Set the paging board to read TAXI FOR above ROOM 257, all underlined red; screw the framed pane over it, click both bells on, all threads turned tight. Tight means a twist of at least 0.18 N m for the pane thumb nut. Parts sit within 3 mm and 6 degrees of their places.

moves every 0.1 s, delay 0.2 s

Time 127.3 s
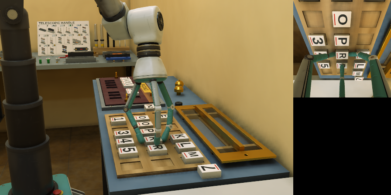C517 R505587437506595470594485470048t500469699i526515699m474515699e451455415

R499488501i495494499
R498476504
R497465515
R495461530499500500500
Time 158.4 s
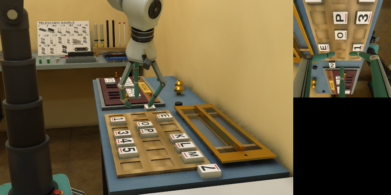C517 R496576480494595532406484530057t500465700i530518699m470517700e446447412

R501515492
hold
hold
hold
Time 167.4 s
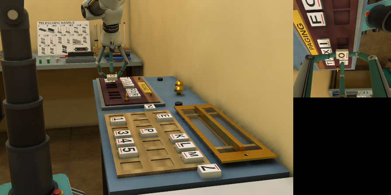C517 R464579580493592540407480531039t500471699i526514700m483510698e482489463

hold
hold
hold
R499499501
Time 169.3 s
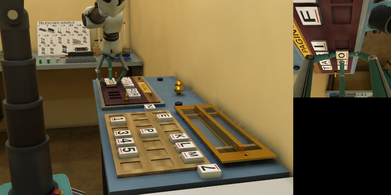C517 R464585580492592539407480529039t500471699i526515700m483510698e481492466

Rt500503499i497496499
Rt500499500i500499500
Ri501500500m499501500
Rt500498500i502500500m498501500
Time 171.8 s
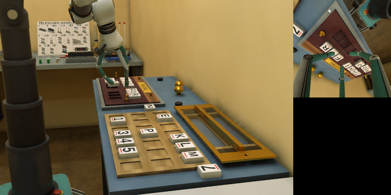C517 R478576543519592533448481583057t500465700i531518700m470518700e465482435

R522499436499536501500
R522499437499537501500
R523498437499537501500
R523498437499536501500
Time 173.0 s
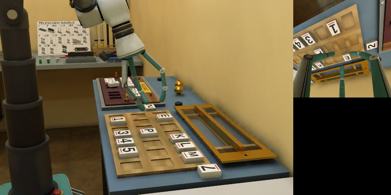C517 R504576475533594492566483574057t500465700i530517700m470518700e448457414

R525498436500537501500
R525498436500537500500
R525498436500536500500
R525498435500536500500
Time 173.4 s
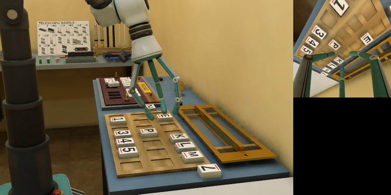C517 R513576453526594480590484540057t500465700i530517700m470518700e447452412

R526497435501536500500
R524499437501536500500
R523502442501534500500
R518509454500527500500e513516509
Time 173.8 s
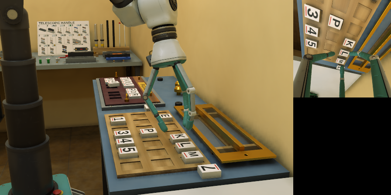C517 R522576430515595472599484499057t500465700i530517700m470518700e448451413

R511516471500516500500e512516509
R504517487
hold
hold
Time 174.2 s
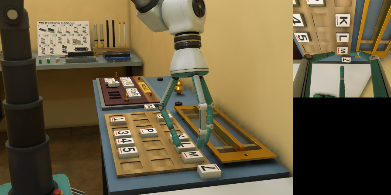C517 R527580415506595470594485470057t500465700i530517700m470518700e451455415

hold
hold
hold
R499505502
R499510503
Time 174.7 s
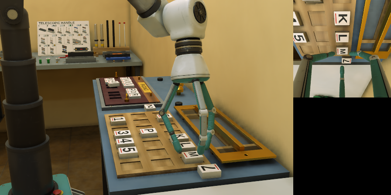C517 R527582415506595470594484470057t500465700i530517700m470518700e452457416

R499514503
R499512502
R499508501
hold
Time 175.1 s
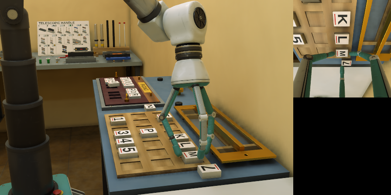C517 R528586415506595470594484470057t500465700i530517700m470518700e453459417

hold
R498499501t500504500i497498500m503498500
Rt500509500i492496500m508496500
Rt500503499i497498499m503498499
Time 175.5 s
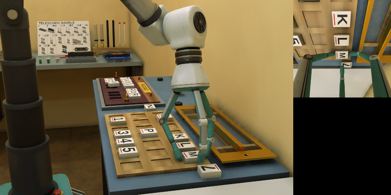C517 R528587415506595470594484470057t500465700i530517700m470518700e453460417

Rt500507498i492495498m508495498
hold
hold
R499496501i494493498
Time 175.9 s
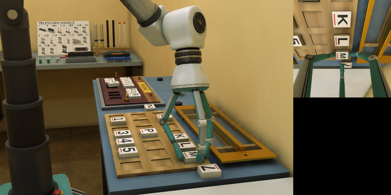C517 R528587415506595470594484470043t500471699i525516699m478513698e453460417

R499488501
R498477503
R494466513
R489461526i495492499
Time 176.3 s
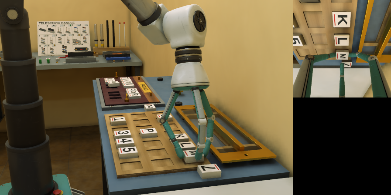C517 R528586415506595469594484470040t500471699i524516699m481511698e453460417

R483469543499500500500
R478481555
R475492562
R474497564499500500500
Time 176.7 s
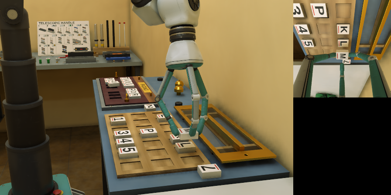C517 R524575424506595469594484470040t500471699i525516700m481511698e450453414

R474499564
R474499565498500500500
R474499565e515521513
R474499565
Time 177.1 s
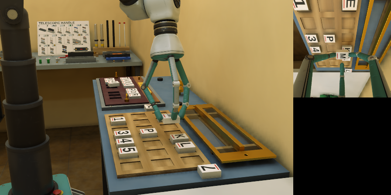C517 R515574445507594468594483470040t500471699i525516700m481511698e452457416

R474498564499500500500
R474499564499500500500
R474499565
R474499565499500500500
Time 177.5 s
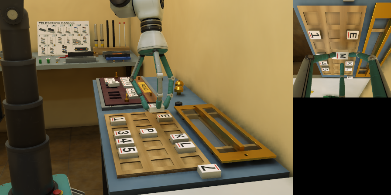C517 R507574467507594466594483471040t500471699i525516700m481511698e457465421

R474499565499500500500i495492498
R474499564498501500500e520535536
R474499564e520534540
R474498565e519534544
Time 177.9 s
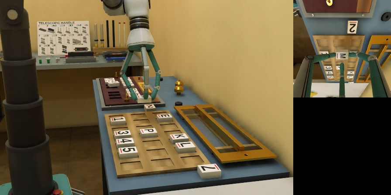C517 R498574488507594465594482471040t500471699i525515700m481511698e463477430

R474499564499500500500e517534547
R474499564e516532550
R474499564499500500500e522522554
R474499565499500500500e530509558
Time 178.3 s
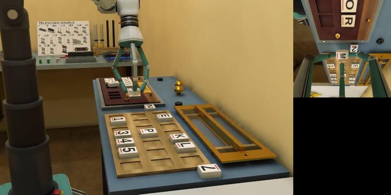C517 R489574510507593464594482471041t500471699i525515700m481511698e470489445

R474498565498500499500e536497563
R474499564e537489567
R474499564e534484571
R474499564499500500500e531479574
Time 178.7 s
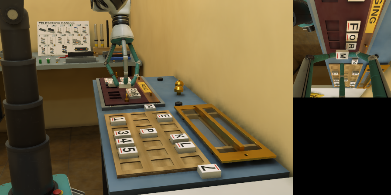C517 R481574531507592462594481471041t500471699i525515700m481511698e479495466

R474498564e525477576
R475500561499500500500e517479575
R478510552e508486564
R483520540e499498548
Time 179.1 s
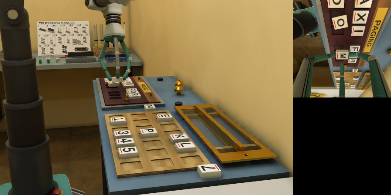C517 R472574553508592461594480472041t500471699i525515700m481511698e489489492

R489524524
R495522511
R498514503
R499507500
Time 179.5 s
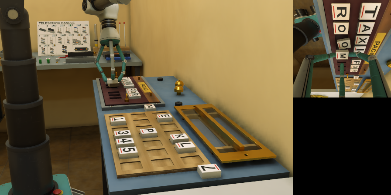C517 R467580565508591460594480472041t500471699i525515700m481511698e490487511

hold
hold
hold
R499494500
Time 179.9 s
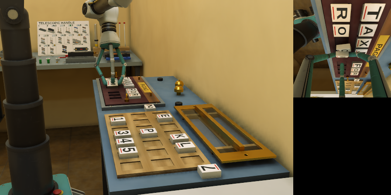C517 R467583565508592460594480471040t500471699i525515700m481511698e489489512

R499489498
R501488489
R502492480
R503497475
R502502476499500500500
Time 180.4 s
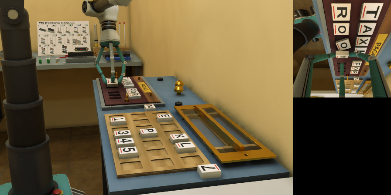C517 R467581564508592461594480472040t500471699i525515700m481511698e489488510

R501506484
R500509492
R499508499e500500500
R499506503
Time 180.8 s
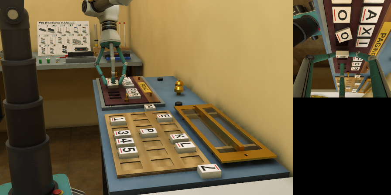C517 R468581557508591460594480472040t500471699i525515700m481511698e490487503

R498504505
R498503506
R498504505
R498504504
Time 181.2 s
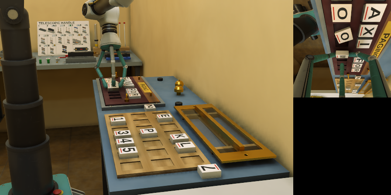C517 R468584557508591460594480472040t500471699i525515700m481511698e490488504

hold
hold
hold
Rt500509498i490489496m506497498
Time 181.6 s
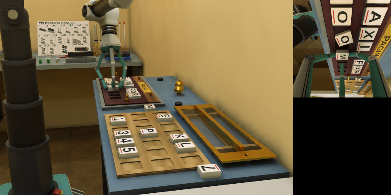C517 R468585558508591460594480472040t500471699i525515700m481511698e490489505

Rt500524493i472478488m523487491
Rt500540485i453468475m540477479
Rt500543482i450463470m538478477
Rt500529490i464473482m517490492
Rt500508498i496490498m487508509
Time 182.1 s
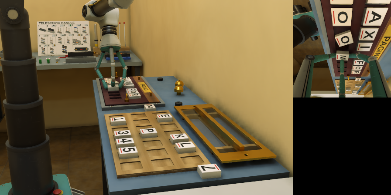C517 R468585558508591460594480472023t500475698i520518699m499500690e489489505

Rt500493502i540500515m473516516
Rt500494501i541502515m477513512
Rt500497500i524499505m480510509
Rt500494501i513497502m485508505
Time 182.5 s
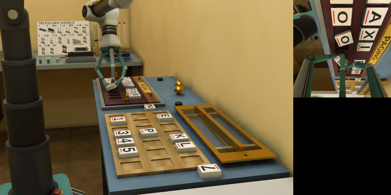C517 R468585558508591460594480472030t500475698i497525693m513494683e489489505

Rt500492501i511497501m479512505
Rt500495501i508496501m480511506
Rm486508504
Rt500499501m493504502
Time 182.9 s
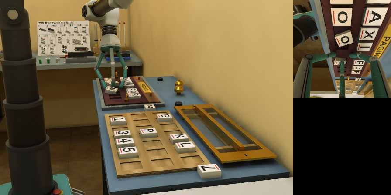C517 R468585558508591460594480472042t500468699i526520699m485509695e490489505

R499498501i501499500
R499491501
R499484503500499500500t500498500
R498480512502492500500t500499500
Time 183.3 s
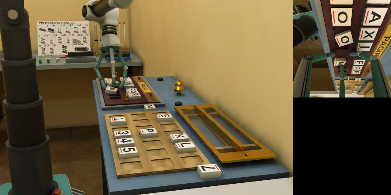C517 R468585558508591460594480472055t500466699i529518699m471517699e490489505

R498481523505484501500
R497487533507478502500t500501500
R498493536507476502500
R498499530505480502500e502493516
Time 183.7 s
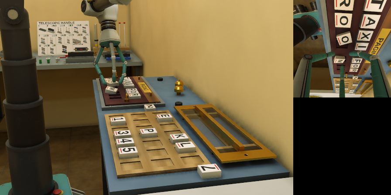C517 R468580561510592463596481478057t500464700i530518699m470517699e491486506

R498503521503486502500
R499503511502492501500
hold
R499500501
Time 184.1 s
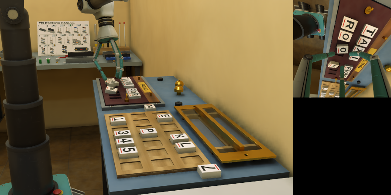C517 R468579572515595472599484501056t500465700i530518699m470517699e491484512

hold
hold
R499505501
R498510500
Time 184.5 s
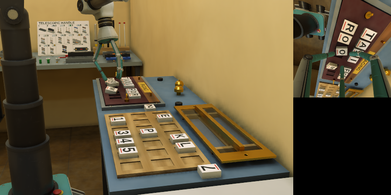C517 R468580573516595473599485504056t500465700i530518699m470517699e491484512

R498513500
R498512501t500503500i498498500m502499500
Rt500509500i493496500m507496500
Rt500501500i499499500m501499500
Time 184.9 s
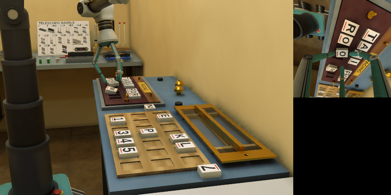C517 R468583573516595473599485504056t500465700i530518699m470517699e490485513

R499500500t500506499i493496499m507496499
R499500500i493495498
Rt500506499m506496499
R499498501500501500500t500506499i493494499m504498500
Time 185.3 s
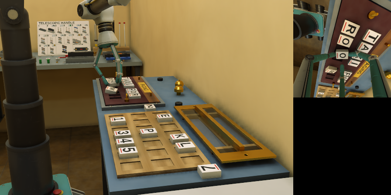C517 R468584573516595473599485503045t500471699i525516699m477514699e490486513

R498492502499504499500i494493499
R496487503498508499500
R494488507494519498500i495492498
R492493510492528497500e491508524
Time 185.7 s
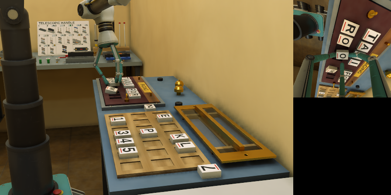C517 R467583573515595472599484501039t500472699i524516700m482511698e490486513

R492502509492527497500e489510523
R494506507494518498500
R496506502497509499500
hold
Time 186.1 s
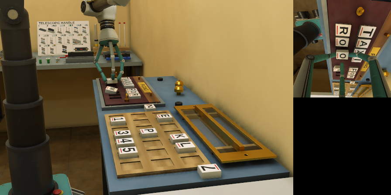C517 R465582575509592462595481476039t500471699i524516700m482511698e487488519

R499501500
hold
hold
hold
R498499502500497500500
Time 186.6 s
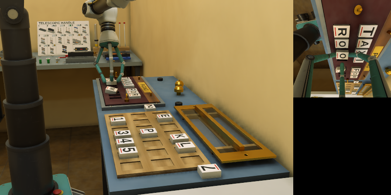C517 R464583575507591460594480471039t500471699i524516700m482511698e486490521

R498500504500495500500
R498501504i496491498
R498501503
R498502502
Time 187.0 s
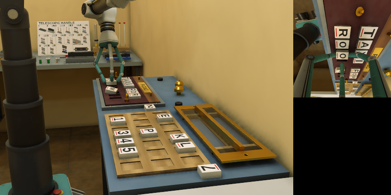C517 R464583576509591460595480474039t500471699i524516700m482511698e486490521

R499502502
R499503502
R499503502
hold
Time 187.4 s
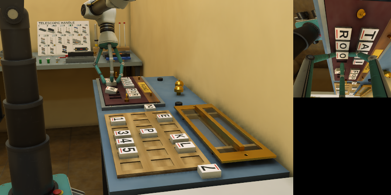C517 R464584576509591460595480475040t500471699i525515699m482511698e485490522

hold
R499501501
hold
hold
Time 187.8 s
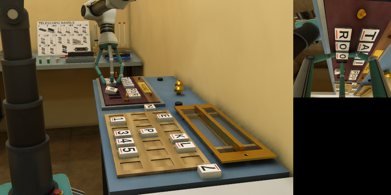C517 R464585576509591460595480476039t500471699i524516699m482511698e485491523

hold
R499500501
R499500500
hold
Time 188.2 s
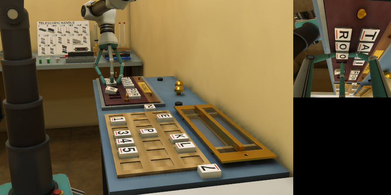C517 R464585576509591460595480476039t500471699i524516699m482511698e485491523

hold
hold
R499500500
R499500499
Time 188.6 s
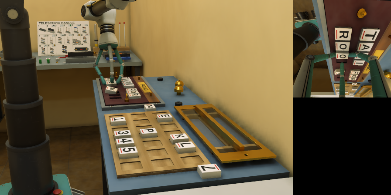C517 R464585576509591460595480475039t500471699i524516699m482511698e485491522

hold
hold
hold
Rt500503499i498496499
Rt500499500i499500500
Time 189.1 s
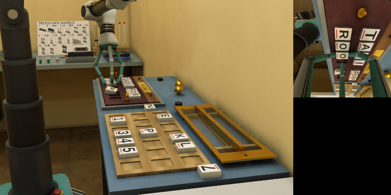C517 R464585576509591460595480475040t500471699i525515699m482511698e485491522

R499500500i501500500m499501500
Rt500498500i502501500m498501500
Rt500497500m497502500
Rt500496500i503501500m497502500
